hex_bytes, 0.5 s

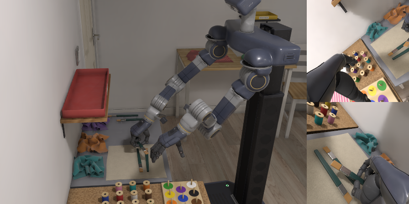R -64 897 1317, 0 100 0, -90 0 -44, 3, tips 18 33 106, 18 59 108, 7 44 65, -10 41 58, -22 41 53. L 61 760 1051, 0 100 0, 100 0 9, 96, tips 15 12 123, 21 -106 124, 4 -106 125, -13 -107 122, -28 -104 102. Base. Camera 942, 0 44 90, 100 0 0

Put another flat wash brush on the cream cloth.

A8F8508227F27FCBA9FF88008008008008008008008008008008008008008008007F7801803800800800000800800800800800800800800800800800800800800800800800800
